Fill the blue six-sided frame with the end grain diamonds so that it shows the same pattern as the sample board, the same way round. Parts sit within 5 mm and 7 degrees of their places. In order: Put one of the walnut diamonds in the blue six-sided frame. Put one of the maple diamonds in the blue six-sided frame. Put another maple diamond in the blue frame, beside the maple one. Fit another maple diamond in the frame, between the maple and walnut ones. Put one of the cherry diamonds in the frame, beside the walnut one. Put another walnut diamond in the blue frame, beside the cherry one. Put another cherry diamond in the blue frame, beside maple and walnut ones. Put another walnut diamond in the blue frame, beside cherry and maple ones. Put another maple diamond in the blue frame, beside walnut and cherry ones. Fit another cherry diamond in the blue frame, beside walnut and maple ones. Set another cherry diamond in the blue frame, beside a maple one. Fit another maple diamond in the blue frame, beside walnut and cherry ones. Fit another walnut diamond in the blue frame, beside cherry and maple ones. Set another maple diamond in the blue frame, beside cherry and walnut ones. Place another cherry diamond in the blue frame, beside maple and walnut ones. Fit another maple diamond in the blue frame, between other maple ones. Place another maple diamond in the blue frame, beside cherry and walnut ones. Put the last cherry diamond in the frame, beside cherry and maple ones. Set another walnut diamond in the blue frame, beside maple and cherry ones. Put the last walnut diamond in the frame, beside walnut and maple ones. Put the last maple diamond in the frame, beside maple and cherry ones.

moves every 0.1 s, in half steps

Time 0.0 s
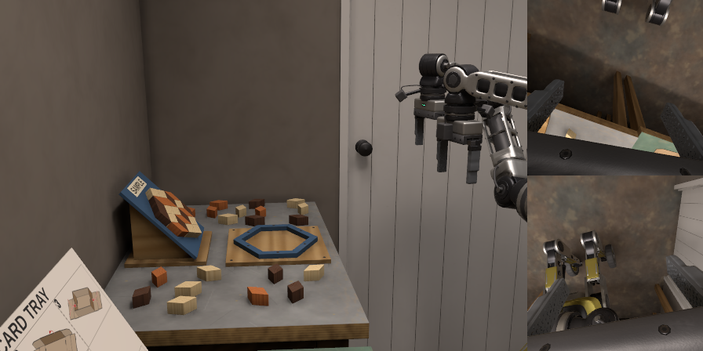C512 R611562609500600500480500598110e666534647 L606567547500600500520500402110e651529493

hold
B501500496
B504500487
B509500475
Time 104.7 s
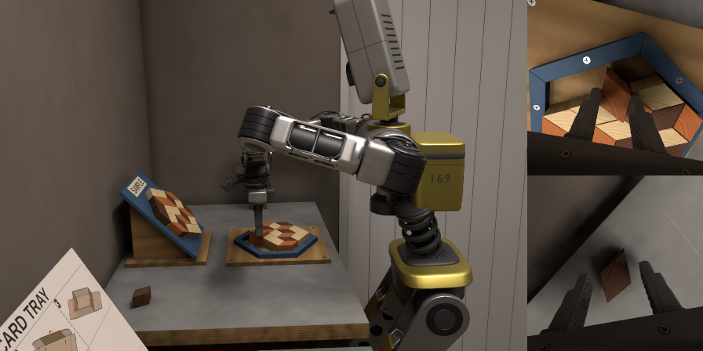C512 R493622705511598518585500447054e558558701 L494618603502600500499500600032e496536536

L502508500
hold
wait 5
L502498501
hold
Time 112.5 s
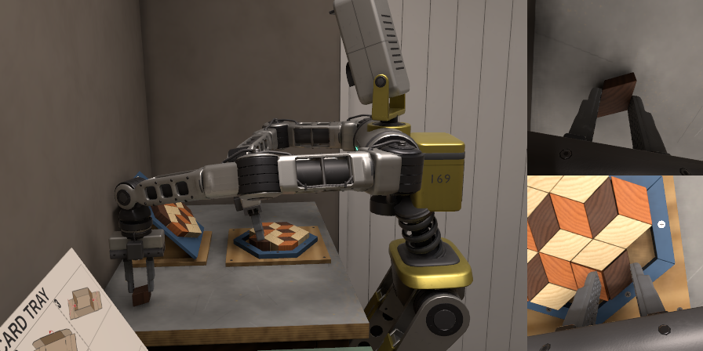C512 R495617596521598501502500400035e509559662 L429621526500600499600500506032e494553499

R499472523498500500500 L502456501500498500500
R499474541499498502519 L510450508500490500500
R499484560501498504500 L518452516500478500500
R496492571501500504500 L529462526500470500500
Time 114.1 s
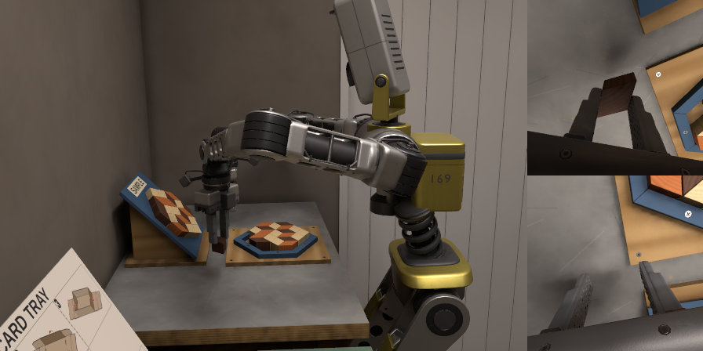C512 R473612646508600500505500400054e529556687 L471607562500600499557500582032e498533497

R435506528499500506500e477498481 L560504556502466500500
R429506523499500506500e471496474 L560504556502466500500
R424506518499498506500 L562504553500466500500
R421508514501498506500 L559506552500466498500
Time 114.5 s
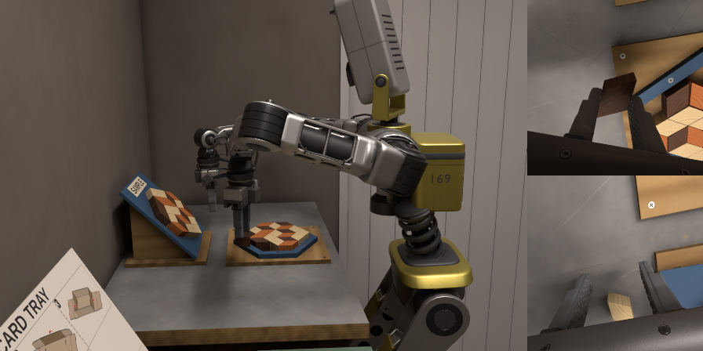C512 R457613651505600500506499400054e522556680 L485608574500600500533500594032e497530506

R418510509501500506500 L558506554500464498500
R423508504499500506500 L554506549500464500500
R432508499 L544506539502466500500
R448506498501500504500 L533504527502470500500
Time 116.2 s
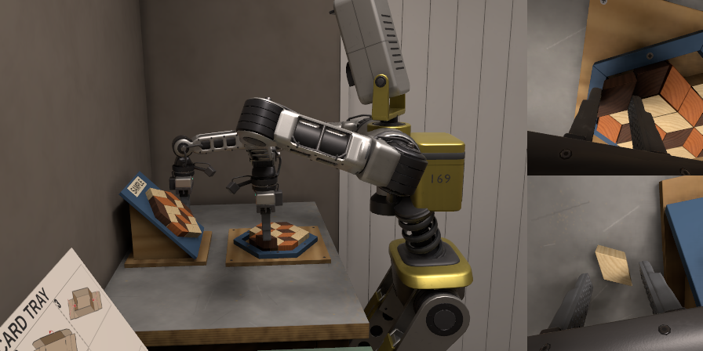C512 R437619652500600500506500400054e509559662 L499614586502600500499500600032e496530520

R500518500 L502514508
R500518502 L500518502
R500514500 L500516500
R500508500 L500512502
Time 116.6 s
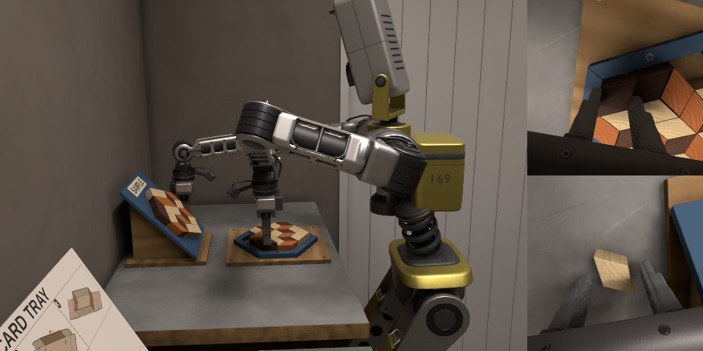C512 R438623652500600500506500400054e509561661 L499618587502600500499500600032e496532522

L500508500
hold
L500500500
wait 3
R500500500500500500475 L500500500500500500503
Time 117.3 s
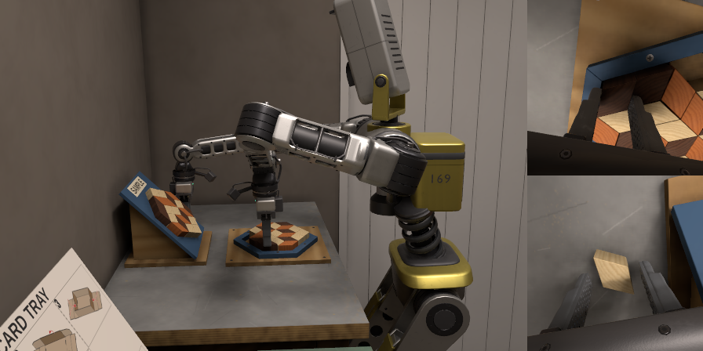C512 R438623652500600500506500400054e509561661 L499619587502600500499500600032e495532522

hold
hold
hold
R500496500 L500496500
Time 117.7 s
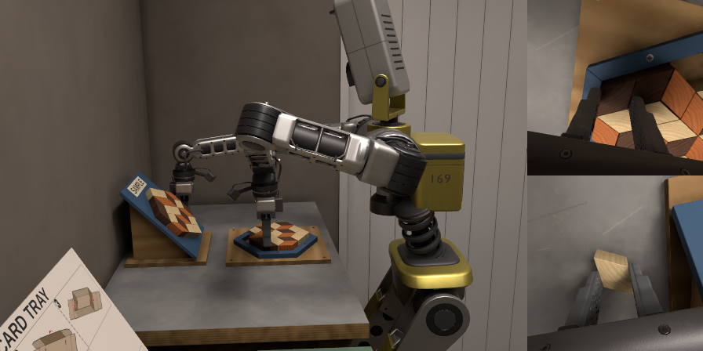C512 R438623652500600500506500400032e509561661 L499619587502600500499500600035e495532522

R500486500 L501488498
R500472500 L501478494
R503456497 L501468485
R513446493500494500500 L502464473502500500540
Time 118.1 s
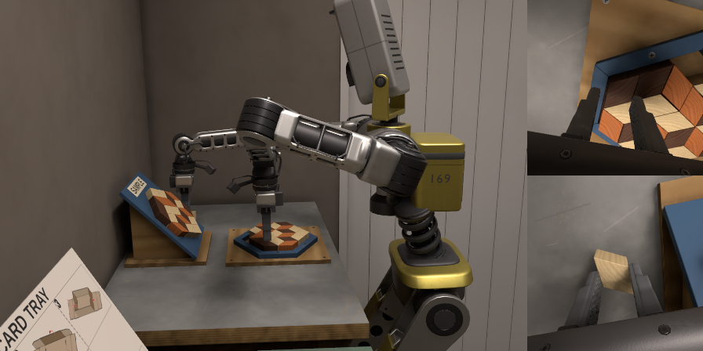C512 R438615652500600500506500400032e509558662 L499613585502600500499500600035e496530519

R525442486500488500500 L503468460500500500540e513474458
R540448478500480498500 L503472450500500500534e515476451
R555460471500472498500 L503474444
R563470463500468500500 L504474439
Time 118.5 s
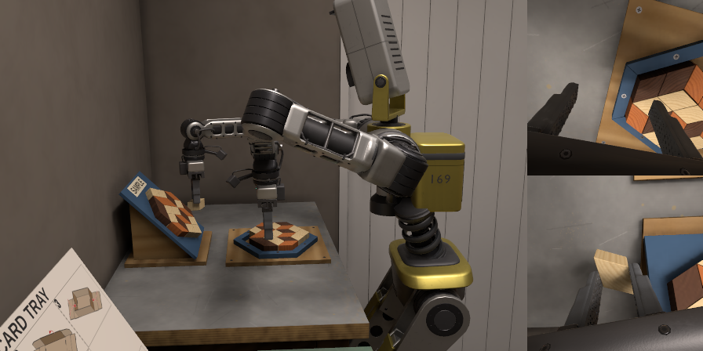C512 R448605646499600500524501403032e515553671 L500607573502600501499499600080e499525508

R566478458500468498500 L504476439
R563484454500466498500 L504478439
R563490453500464498500 L504478437
R562494449500466498500 L504480437
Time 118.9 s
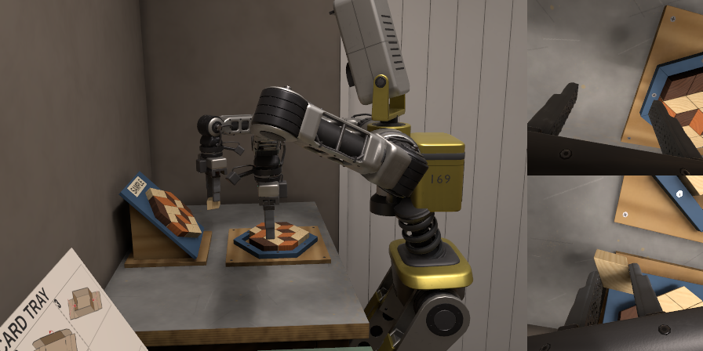C512 R461602637499600501546501411032e520552678 L500602561502600501499499600080e505523493

R558500448498466499500e506494507 L504484437
R555506444498466499500 L504486437
R552510443500466500500 L504486437
R552514441500464500500 L504488439
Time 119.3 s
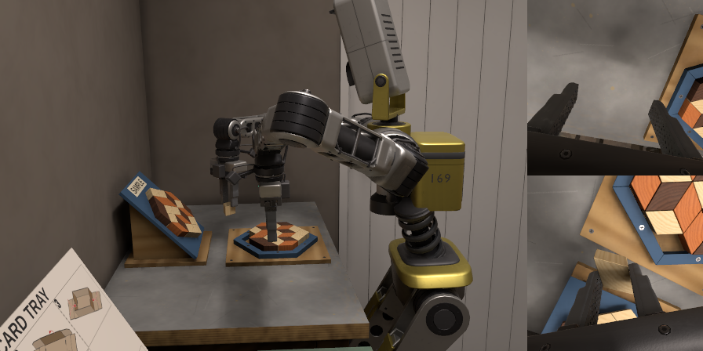C512 R474603623499600500570501428032e521551679 L501598545502600501499499600080e512524478

R549520437500464498500 L503488442
R544524441500468498500 L502492448
R539524446500472500500 L504494454e535508465
R529520456500478500500 L503496467
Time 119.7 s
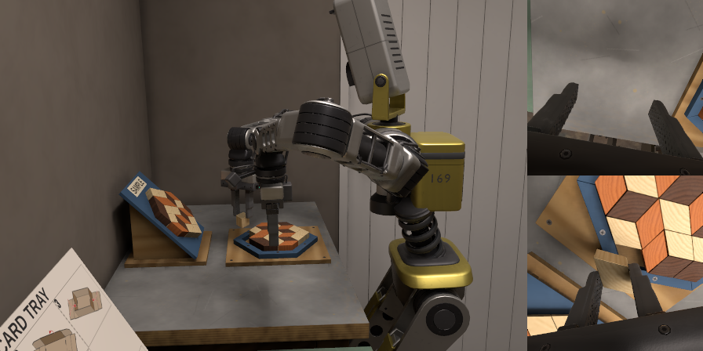C512 R484608610500600500585500447032e517553675 L502596534502600501499499600080e521526467

R518514471500486500500 L501498479
R509508484498492500500 L500500490
hold
hold
hold
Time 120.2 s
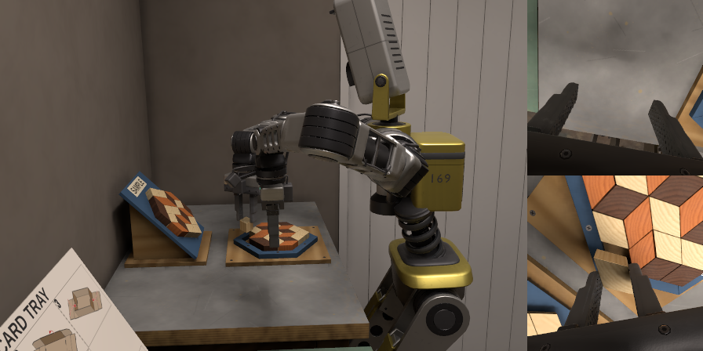C512 R485609607500600500587500451032e516554673 L502596532502600500499500600080e523527465

R500500500
hold
R500508502501500498500
R501516504
R500520502
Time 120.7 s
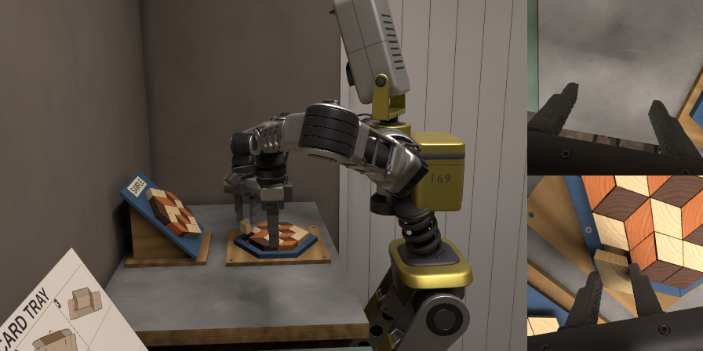C512 R485611608501600500587500451032e516555673 L502596532502600500499500600080e523527465

R502522500
R506518499
R510512498
R508512498
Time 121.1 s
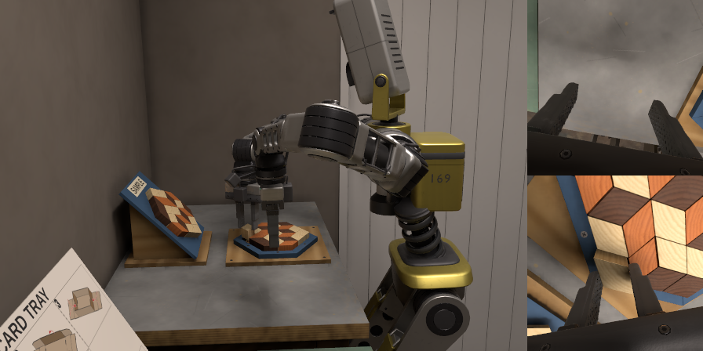C512 R486615607500600500587500451032e516557673 L502596532502600500499500600080e523527465

R502516500
R500516500
R500514500
hold
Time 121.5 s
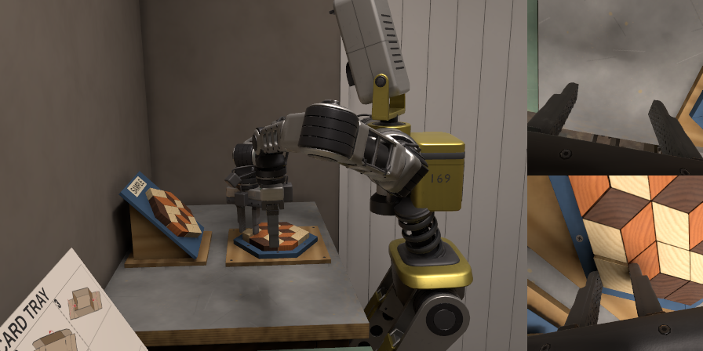C512 R487618607501600500587500451032e516559673 L502596532502600500499500600080e523527465

hold
hold
R500500500500500500510
R500500500500500500503
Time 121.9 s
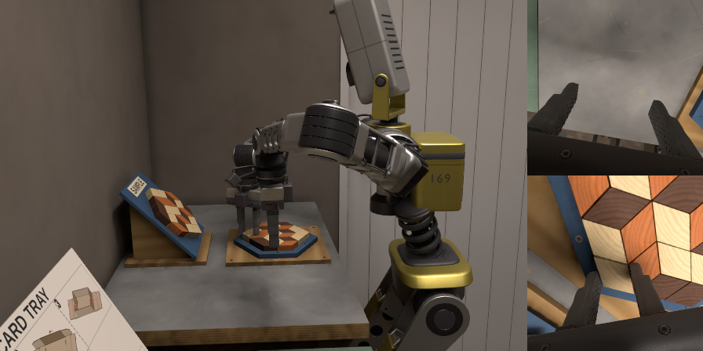C512 R487619607501600500587500451042e516559673 L502596532502600500499500600080e523527465

R500496500
R502488500
R505470497
R510450491
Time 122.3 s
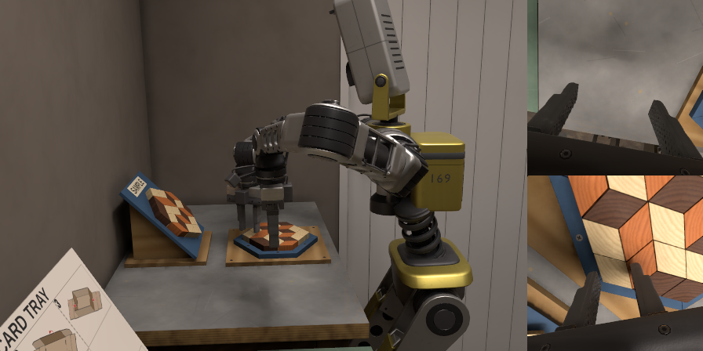C512 R487615607501600500587500451035e516557673 L502596532502600500499500600080e523527465

R519436485502500501540
R527430482502500501540e496456493
R534428478500500500540
R535428475500500498512
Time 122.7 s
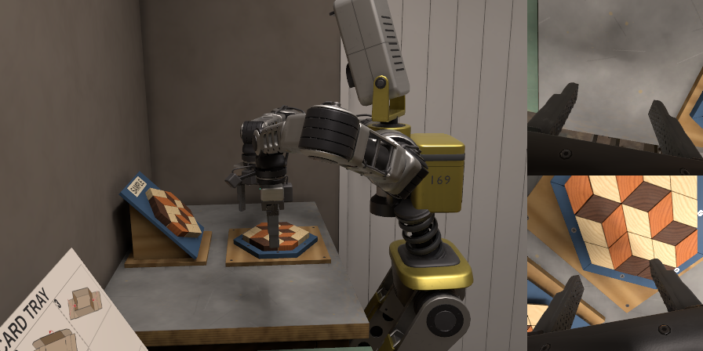C512 R493600603500600501587501451077e515549671 L502597532502600500499500600080e523528465

R533436474 L500498500
R530446477
R523460484
R516476488
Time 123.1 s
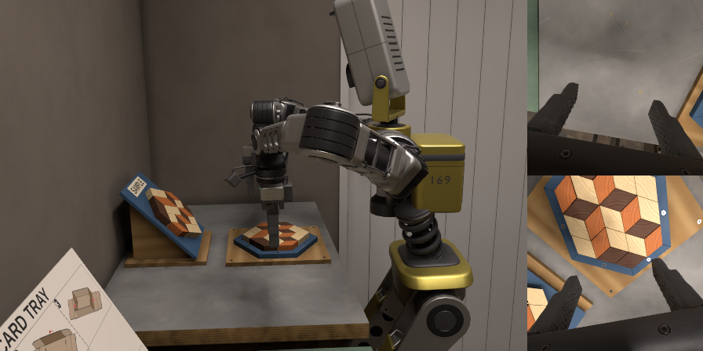C512 R499588598500600501587500451080e514542668 L502596532502600500499500600080e523528465

R509488494
hold
R500498500
hold
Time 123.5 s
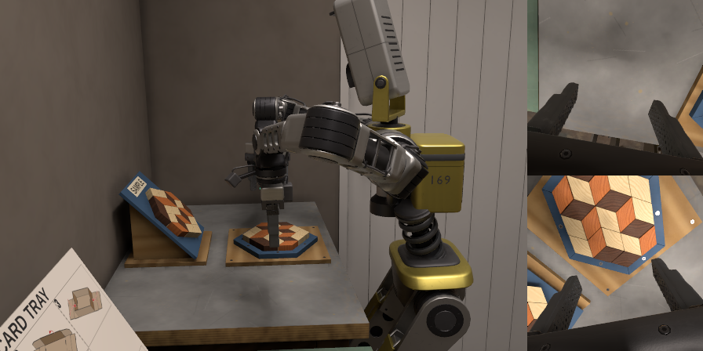C512 R501586597500600501587500451080e514541667 L502596532502600500499500600080e523528465

hold
hold
hold
hold
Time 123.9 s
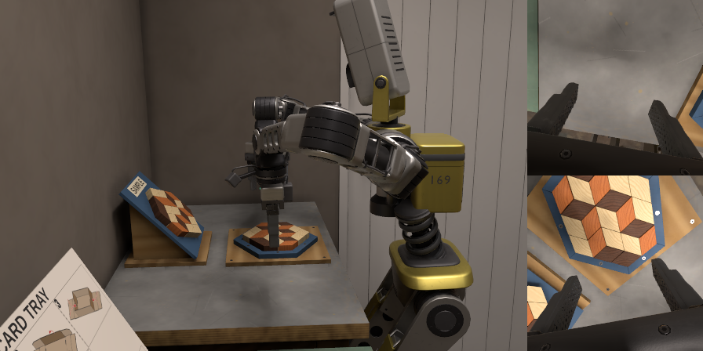C512 R501586597500600501587500451080e514541667 L502596532502600500499500600080e523528465

hold
hold
hold
hold
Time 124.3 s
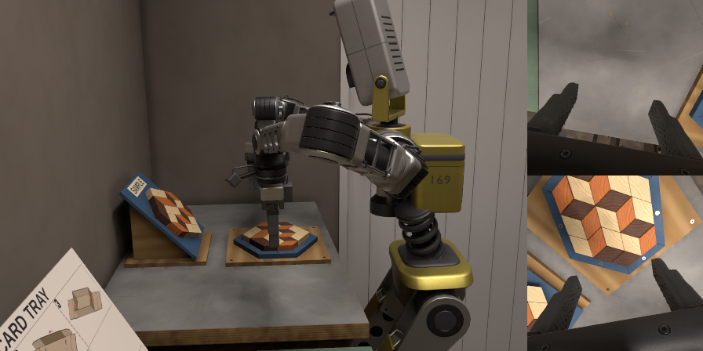C512 R501586597500600501587500451080e514541667 L502596532502600500499500600080e523528465

done
